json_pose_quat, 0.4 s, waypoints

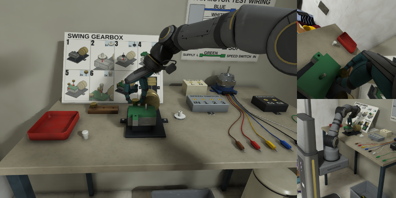R 467 320 939, -1 0 -100, 3 100 0, 14, tips 13 20 104, 13 57 106, 5 37 53. Base. Camera -33 319 1179, 90 -8 -42, -7 -100 4
{"arm": {"position": [0.467, 0.320, 0.939], "rotation": [0.003, -0.015, -1.000, 0.002], "gripper": 0.014, "thumb": [0.013, 0.020, 0.104], "index": [0.013, 0.057, 0.106], "middle": [0.005, 0.037, 0.053]}, "base": [0.000, 0.000, 0.000]}

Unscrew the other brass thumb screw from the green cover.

{"arm": {"position": [0.467, 0.319, 0.940], "rotation": [0.003, -0.471, -0.882, 0.002], "gripper": 0.016, "thumb": [0.013, 0.019, 0.104], "index": [0.012, 0.058, 0.106]}, "base": [0.000, 0.000, 0.001]}
